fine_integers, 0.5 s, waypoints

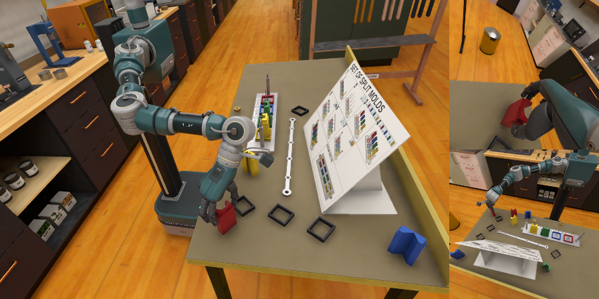R 494 -612 927, 0 0 -100, -55 -83 0, 62, tips 15 8 125, 24 85 126, 6 85 125, -10 40 66, -21 39 60. Base. Camera 674 -1013 1481, -27 73 -62, 96 23 -14
49376,-61233,92674,-30069,9072,56,6219,1506,829,12452,2378,8550,12590,604,8546,12528,-969,4030,6602,-2149,3885,5974,0,0,0

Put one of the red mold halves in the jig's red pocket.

49372,-61172,92472,-30072,9074,53,3510,1606,2778,12271,2300,7195,12509,604,7122,12354,-969,4030,6402,-2149,3985,5774,2,-11,0
